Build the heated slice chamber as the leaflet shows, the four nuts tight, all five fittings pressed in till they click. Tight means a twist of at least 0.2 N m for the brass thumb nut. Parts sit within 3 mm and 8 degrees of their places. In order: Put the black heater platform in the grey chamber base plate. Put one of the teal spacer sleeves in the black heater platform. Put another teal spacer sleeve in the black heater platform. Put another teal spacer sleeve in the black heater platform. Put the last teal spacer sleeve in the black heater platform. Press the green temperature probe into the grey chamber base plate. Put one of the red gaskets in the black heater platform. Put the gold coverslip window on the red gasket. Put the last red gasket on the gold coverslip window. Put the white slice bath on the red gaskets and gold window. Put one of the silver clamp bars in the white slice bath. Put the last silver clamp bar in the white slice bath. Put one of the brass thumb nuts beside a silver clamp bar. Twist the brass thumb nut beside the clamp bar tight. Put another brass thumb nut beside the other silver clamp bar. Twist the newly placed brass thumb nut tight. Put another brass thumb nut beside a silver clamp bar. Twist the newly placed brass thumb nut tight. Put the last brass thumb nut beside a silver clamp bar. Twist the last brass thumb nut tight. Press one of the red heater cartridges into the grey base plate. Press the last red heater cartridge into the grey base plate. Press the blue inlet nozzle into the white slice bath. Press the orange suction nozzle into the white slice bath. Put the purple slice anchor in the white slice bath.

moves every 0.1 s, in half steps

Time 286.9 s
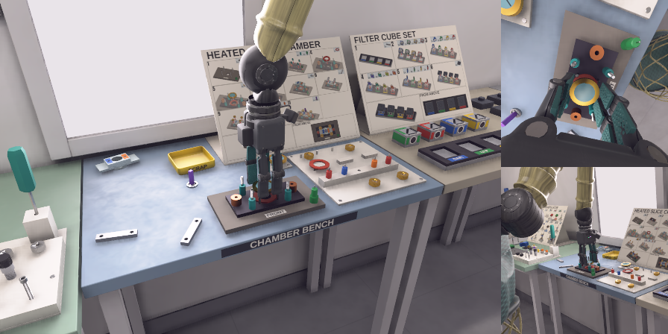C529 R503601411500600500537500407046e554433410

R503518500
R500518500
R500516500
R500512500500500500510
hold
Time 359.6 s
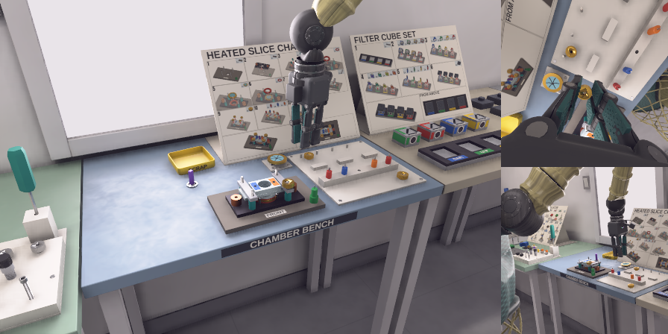C529 R527590442500600501558501419020e608442436

R447494458500414500500e490530523
R447492458499414502500e485528519
R448492456497414500500e481528518
R448492456498414499500e475528519
R445492457500414500500e472526516
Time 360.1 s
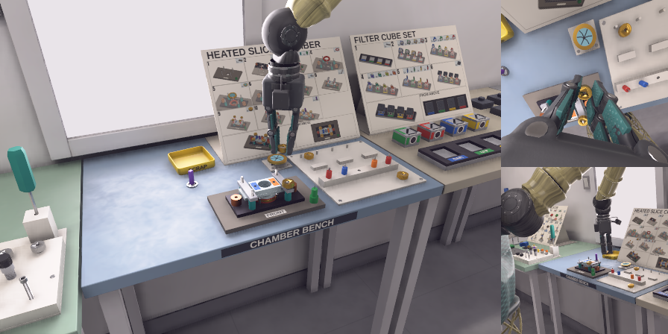C529 R514588432501600501598500478020e603450441

R447492458499414502500
R447492458499412502500
R448494456499412502500
R448494456500414500500e458522508
R448498456500420500500e457522507
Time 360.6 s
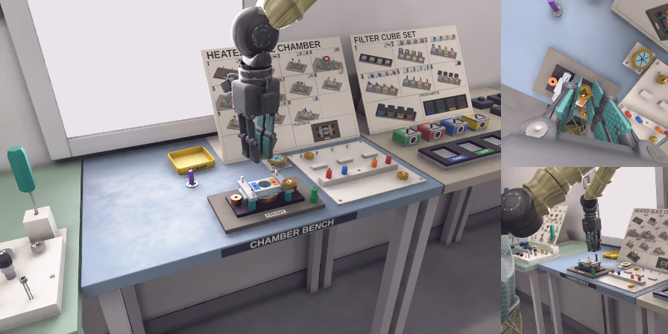C529 R498586419500600501578499562020e592455443

R450506460499426502500e453522504
R462518470499438502500e461522505
R478526483500454500500e471526508
R493526492500476500500e484520508
R500516497499492502500e493512505
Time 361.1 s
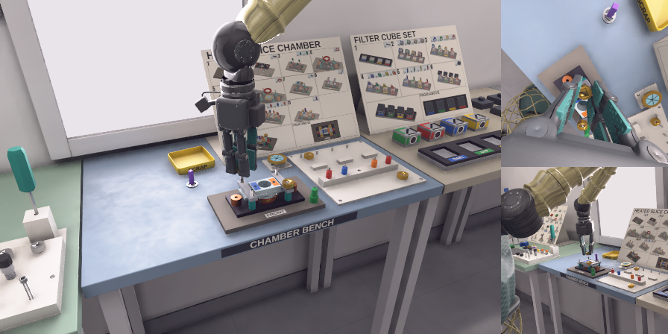C529 R491591414500600501546499589020e582461444

R501508498
hold
hold
R500498500
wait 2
R498500499
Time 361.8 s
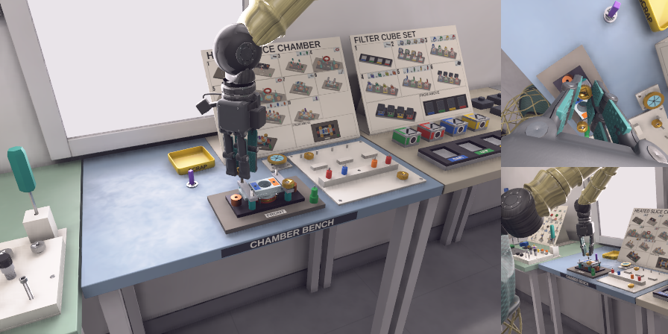C529 R491592414500600500545500589020e582461445

R498502499
R498506499498500499500
R500508500
R500510500
R500512500
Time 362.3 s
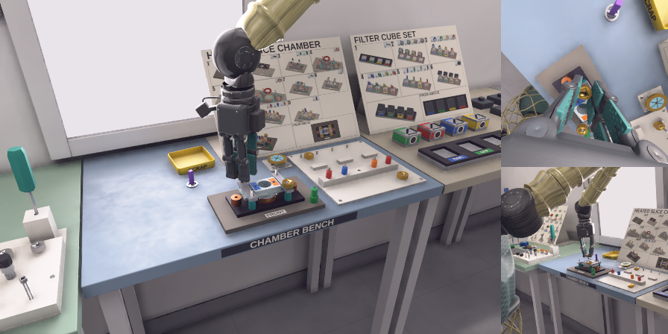C529 R491594414500600499546500589020e581462445

R498512499
R498510499
hold
hold
R498500499502544501500
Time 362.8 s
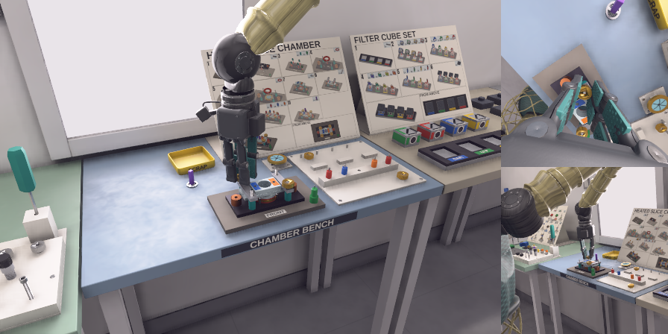C529 R491596414500600500549500587020e580463445

R498500499502588501500e485474480
R498500499500606500500
R498500499500608500500e475468473
R498498499500610500500
R498498499500612500500e468458462
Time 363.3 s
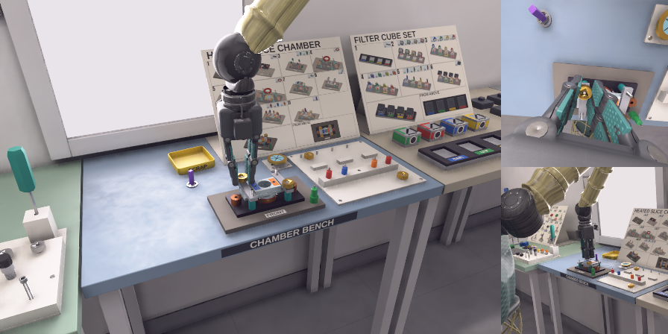C529 R491596414500600499598500518020e574454438

R498498499503614500500e463456456
R498498499501614498500
R498498499500614500500
R498498499500616500500
R498498499501618498500e446454432
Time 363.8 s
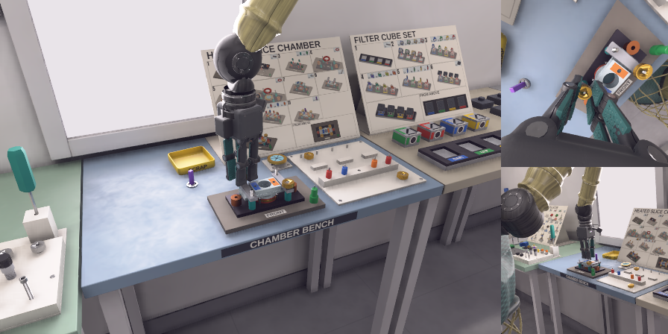C529 R491596414499600499554499416020e564442425

R498498499501618498500
R498498499501618498500
R498498499501618498500e444466425
R498498499501618498500
R498496499501618498500
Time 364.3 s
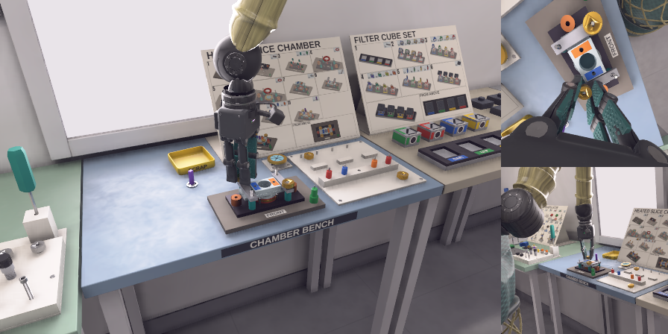C529 R491596414500600499449499414020e550433407

R498496499501618498500
R497496498501618498500e452484434
R497496498501618498500
R497496498501618498500
R497496498500618500500
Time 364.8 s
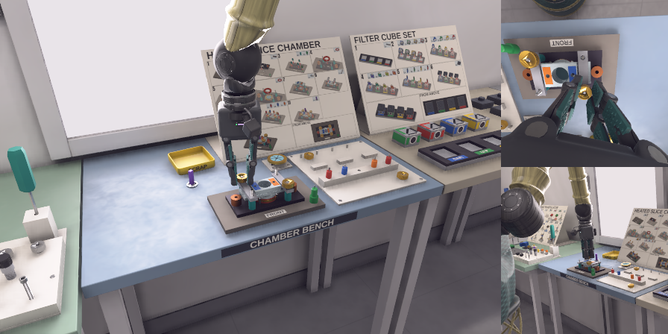C529 R492596414500600499400500507020e538430390

R497496498500618500500
R497496498500596500510
R497496498501548498509
R498496499501512498500
hold
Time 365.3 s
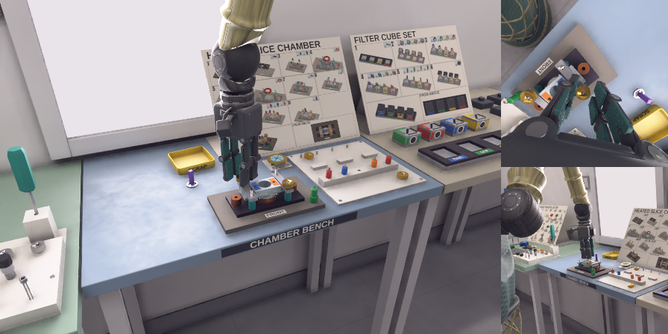C529 R491596413500600500418500558029e531429379

R502500501500500500500
hold
hold
R500500500500452500500
R500500500500404500500e536500554
